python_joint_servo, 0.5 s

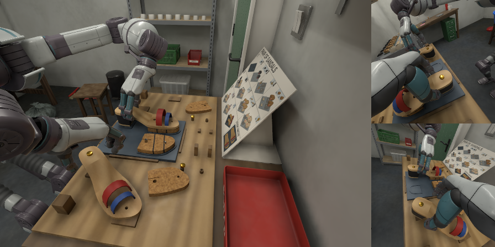R joints 132 60 -88 115 112 -58 -1, 642 -123 108, -21 16 -96, 54 84 2, 84, tips 21 6 153, 30 110 155, 6 110 155. L joints 137 54 -96 107 131 -67 -41, 635 131 91, -19 -4 -98, 0 100 -4, 51, tips 22 -22 153, 31 -93 155, 7 -94 154. Torso joints 286. Base. Camera 949 -414 463, -15 79 -59, 98 19 0
right.servo_j([2.312, 1.045, -1.530, 2.009, 1.959, -1.017, -0.010])
right.gripper.move(0.084)
right.move_thumb(0.021, 0.006, 0.153)
right.move_index(0.030, 0.110, 0.155)
right.move_middle(0.006, 0.110, 0.155)
left.servo_j([2.395, 0.951, -1.681, 1.865, 2.284, -1.171, -0.723])
left.gripper.move(0.051)
left.move_thumb(0.022, -0.022, 0.153)
left.move_index(0.031, -0.093, 0.155)
left.move_middle(0.007, -0.094, 0.154)
torso.move(0.286)
base.move(0.000, 0.000, 0.000)

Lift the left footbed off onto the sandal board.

right.move_index(0.030, 0.111, 0.155)
left.servo_j([2.406, 0.950, -1.663, 1.860, 2.294, -1.193, -0.711])
left.gripper.move(0.037)
left.move_thumb(0.027, -0.071, 0.136)
left.move_index(0.030, -0.059, 0.145)
left.move_middle(0.007, -0.075, 0.148)
